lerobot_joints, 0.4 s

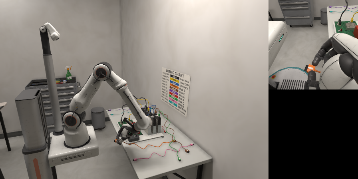R joints 22 28 121 2 88 -131, 327 -17 103, -61 6 -79, 19 98 -7, 6, tips 25 46 154, 25 85 157, 9 64 89, -14 61 80, -31 60 72. Torso joints 535. Base. Camera 89 -1040 814, 33 90 -29, 94 -35 -1
{"j1.pos": 22.1, "j2.pos": 28.1, "j3.pos": 120.9, "j4.pos": 2.3, "j5.pos": 88.0, "j6.pos": -131.5, "grip.pos": 5, "thumb_x.pos": 24.8, "thumb_y.pos": 46.4, "thumb_z.pos": 154.4, "index_x.pos": 25.2, "index_y.pos": 84.5, "index_z.pos": 156.8, "middle_x.pos": 8.9, "middle_y.pos": 63.7, "middle_z.pos": 88.9, "ring_x.pos": -14.1, "ring_y.pos": 61.1, "ring_z.pos": 79.6, "little_x.pos": -31.2, "little_y.pos": 59.7, "little_z.pos": 72.1, "t1.pos": 535.1, "forward.pos": 0.0, "left.pos": 0.0, "turn_left.pos": 0.0}

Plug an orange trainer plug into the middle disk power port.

{"j1.pos": 26.7, "j2.pos": 19.3, "j3.pos": 123.2, "j4.pos": -2.7, "j5.pos": 101.3, "j6.pos": -127.7, "grip.pos": 0, "thumb_x.pos": 26.6, "thumb_y.pos": 62.4, "thumb_z.pos": 146.6, "index_x.pos": 28.0, "index_y.pos": 69.4, "index_z.pos": 149.0, "middle_x.pos": 8.9, "middle_y.pos": 63.8, "middle_z.pos": 88.8, "ring_x.pos": -14.2, "ring_y.pos": 61.4, "ring_z.pos": 79.3, "little_x.pos": -30.7, "little_y.pos": 59.7, "little_z.pos": 72.1, "t1.pos": 534.9, "forward.pos": 0.1, "left.pos": 0.1, "turn_left.pos": 0.0}
